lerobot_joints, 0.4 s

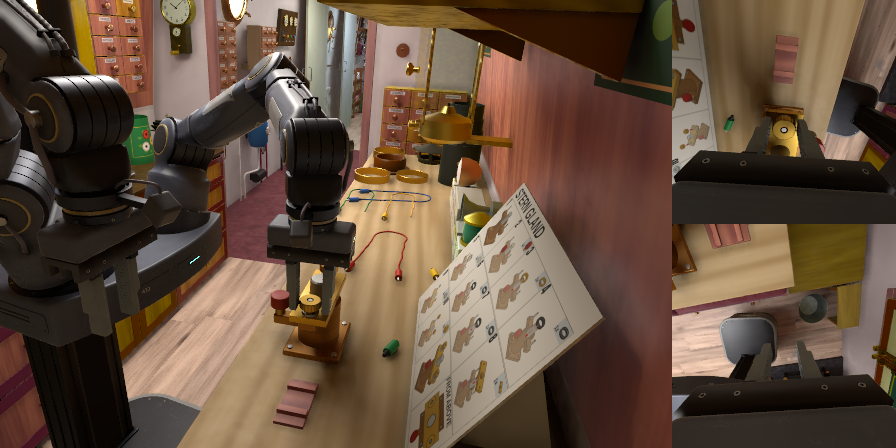R joints -39 10 -53 111 -14 59 -10, 372 -315 155, -1 0 -100, 6 -100 0, 33. L joints -25 69 31 50 -44 83 -26, 533 -131 108, 0 0 -100, -98 -18 0, 36. Torso joints 543. Base. Camera 750 -629 453, -32 87 -38, 93 36 4
{"right_j1.pos": -38.7, "right_j2.pos": 9.9, "right_j3.pos": -52.9, "right_j4.pos": 110.8, "right_j5.pos": -13.6, "right_j6.pos": 59.3, "right_j7.pos": -10.5, "right_grip.pos": 30, "left_j1.pos": -24.7, "left_j2.pos": 69.2, "left_j3.pos": 30.8, "left_j4.pos": 50.4, "left_j5.pos": -44.2, "left_j6.pos": 82.9, "left_j7.pos": -26.2, "left_grip.pos": 32, "t1.pos": 543.2, "forward.pos": 0.0, "left.pos": 0.0, "turn_left.pos": 0.0}

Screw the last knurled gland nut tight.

{"right_j1.pos": -38.7, "right_j2.pos": 9.9, "right_j3.pos": -52.9, "right_j4.pos": 110.8, "right_j5.pos": -13.6, "right_j6.pos": 59.3, "right_j7.pos": -10.5, "right_grip.pos": 30, "left_j1.pos": -28.0, "left_j2.pos": 67.8, "left_j3.pos": 21.9, "left_j4.pos": 50.2, "left_j5.pos": -36.0, "left_j6.pos": 80.6, "left_j7.pos": 23.4, "left_grip.pos": 32, "t1.pos": 543.2, "forward.pos": 0.2, "left.pos": 0.0, "turn_left.pos": 0.0}
